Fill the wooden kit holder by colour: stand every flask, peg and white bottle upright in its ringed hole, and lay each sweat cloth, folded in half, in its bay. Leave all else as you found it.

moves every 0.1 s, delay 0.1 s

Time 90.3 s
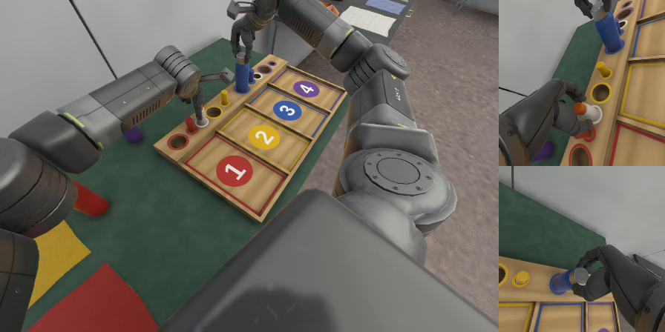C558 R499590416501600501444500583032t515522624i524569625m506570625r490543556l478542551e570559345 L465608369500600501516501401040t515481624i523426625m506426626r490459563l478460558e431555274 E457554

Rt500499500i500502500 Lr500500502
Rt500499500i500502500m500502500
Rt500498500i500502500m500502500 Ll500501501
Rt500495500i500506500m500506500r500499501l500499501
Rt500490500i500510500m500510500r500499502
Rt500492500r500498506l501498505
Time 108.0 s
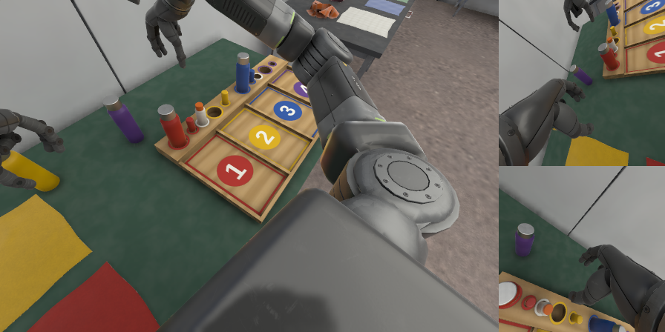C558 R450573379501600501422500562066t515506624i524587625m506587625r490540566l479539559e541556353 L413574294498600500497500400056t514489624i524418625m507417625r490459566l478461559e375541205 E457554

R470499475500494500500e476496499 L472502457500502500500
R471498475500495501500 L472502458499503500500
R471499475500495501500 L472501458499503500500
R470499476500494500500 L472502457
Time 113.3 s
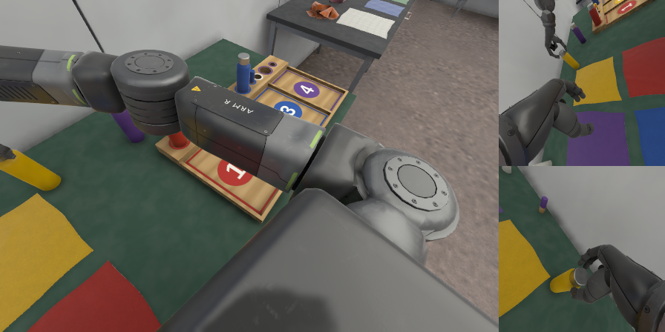C558 R365592314500600500402500519050t515515624i524579625m506579626r490541566l479539559e468549313 L356580212500600500481500402056t514489624i524418625m507417625r490459566l478461559e401550137 E457554

Ri500495500m500495500
Rt500504500i500495500m500495500
Rt500504500i500495500m500495500
Rt500504500i500495500m500495500
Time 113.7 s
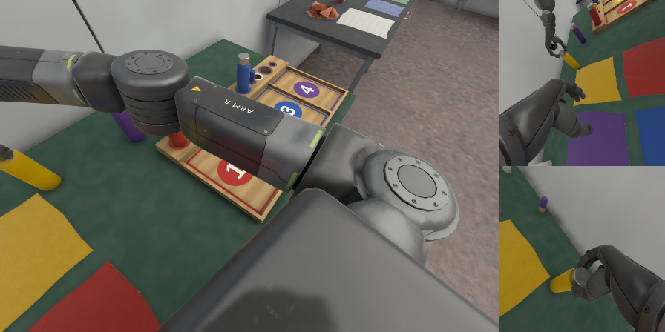C558 R365592314500600500402500519038t515520624i524572626m506573626r490541566l479539559e468549313 L356580212500600500481500402056t514489624i524418625m507417625r490459566l478461559e401550137 E457554

Rt500499500i500494500m500494500
Rt500502499i500498499m500498499
Rt501513498i499495499m500495498r500500498l500500499
Rt502525494i498492498m500492497r500500497l500500497
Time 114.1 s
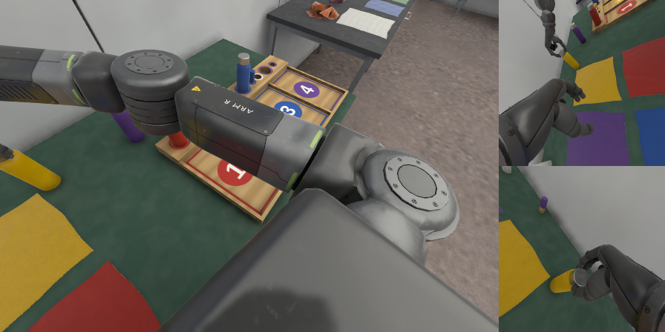C558 R365592314500600500402500519035t515519624i524569625m506569626r490541566l479539559e468549313 L356580212500600500481500402056t514489624i524418625m507417625r490459566l478461559e401550137 E457554

Rt502528492i498489497m499489496
Ri498488496m499488495r500500497
Ri499486496m500486495r500500497l501501498
Rm500486495l501501498
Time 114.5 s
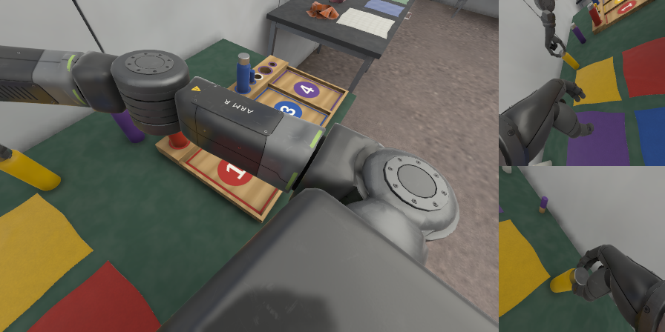C558 R365592314500600500402500519032t515523624i524569625m505570625r490540563l479540556e468549313 L356580212500600500481500402056t514489624i524418625m507417625r490459566l478461559e401550137 E457554

Rr500500497l501501498
R502497500l500500498
R502493500r500501497l500500498
R502486500
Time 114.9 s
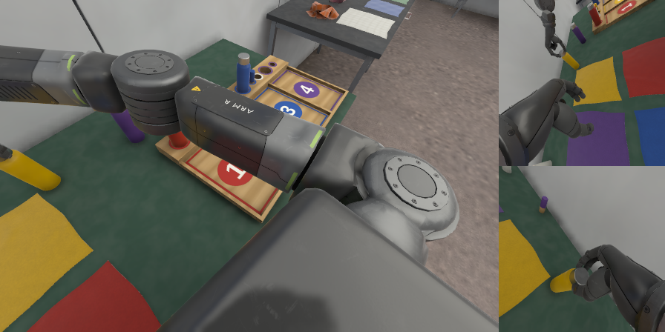C558 R365592314500600500402500519031t515523624i525568625m506570625r490540560l479540554e468549313 L356580212500600500481500402056t514489624i524418625m507417625r490459566l478461559e401550137 E457554

R503476500r500501498l500501498
R506467501500501500500
R512462506500503500500r500501498
R518460510500504500500e512476514
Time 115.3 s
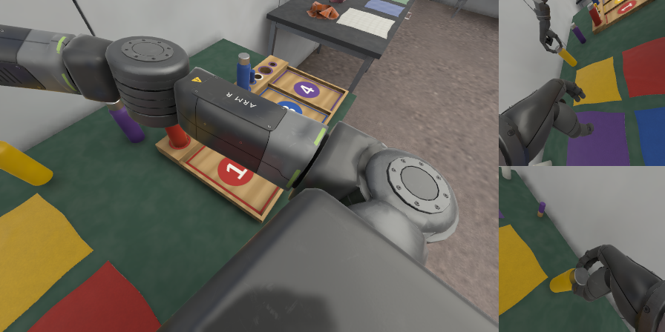C558 R366582315500600500402500520031t515523624i525568625m506570625r490541557l478541552e468545313 L356580212500600500481500402056t514489624i524418625m507417625r490459566l478461559e401550136 E457554

R523462513500505500500e518472519
R525463513500505500500e518473518
R525464513500505500500e516478515
R524464513500505500500e515480512
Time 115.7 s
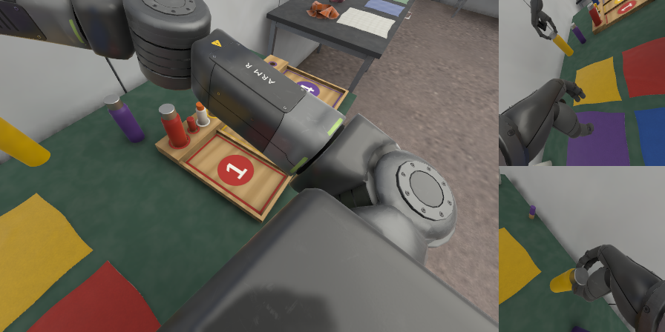C558 R375567320500600500404500527031t515523624i525568625m506570625r490542556l478541551e476534321 L356579211500600500481500402056t514489624i524418625m507417625r490459566l478461559e401550136 E457554

R524464513500505500500e516480510
R525466514500505500500e516482510
R527467516500505500500e518483511
R530472518499505499500e522487513
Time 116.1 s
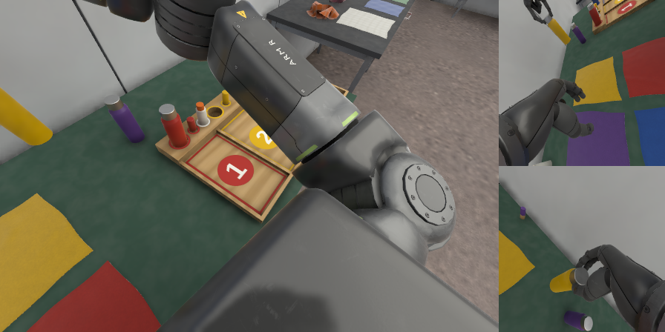C558 R385553326499600501406499534031t515523624i525568625m506570625r490542556l478541551e484526327 L356580211500600500481500402056t514489624i524418625m507417625r490459566l478461559e401550136 E457554

R533476520499506500500e525488516
R535485521500505500500e527492518
R536490522500505500500e528500520
R537494523500505499500
